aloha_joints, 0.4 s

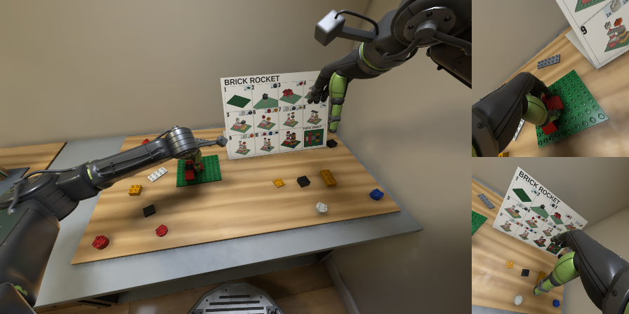R joints 108 54 -72 116 -98 97 -120, 445 -210 311, 0 0 -100, 100 0 0, 96, tips 15 -12 123, 21 106 124, 4 106 125, -13 107 122, -28 104 102. L joints 67 34 -74 104 36 -88 75, 534 124 44, 0 1 -100, -98 -18 0, 15, tips 16 -26 124, 16 -65 125, 7 -45 63, -10 -42 56, -22 -41 51. Torso joints 305. Base. Head -2 46. Camera 103 -3 525, 69 -2 -72, -3 -100 0
[1.174, 0.589, -1.299, 1.819, 0.633, -1.537, 1.313, 0.15, 0.016, -0.026, 0.124, 0.016, -0.065, 0.125, 0.007, -0.045, 0.063, -0.010, -0.042, 0.056, -0.022, -0.041, 0.051, 1.890, 0.948, -1.253, 2.028, -1.719, 1.697, -2.099, 1.00, 0.015, -0.012, 0.123, 0.021, 0.106, 0.124, 0.004, 0.106, 0.125, -0.013, 0.107, 0.122, -0.028, 0.104, 0.102, 0.305, 0.000, 0.000, 0.000, -0.034, 0.801]

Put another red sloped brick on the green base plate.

[1.167, 0.592, -1.302, 1.816, 0.628, -1.528, 1.312, 0.00, 0.020, -0.062, 0.109, 0.021, -0.031, 0.109, 0.007, -0.045, 0.063, -0.011, -0.042, 0.056, -0.021, -0.041, 0.051, 1.890, 0.947, -1.254, 2.027, -1.719, 1.696, -2.100, 1.00, 0.015, -0.012, 0.123, 0.021, 0.106, 0.124, 0.004, 0.106, 0.125, -0.013, 0.107, 0.122, -0.028, 0.104, 0.102, 0.305, 0.000, 0.000, 0.000, -0.033, 0.801]
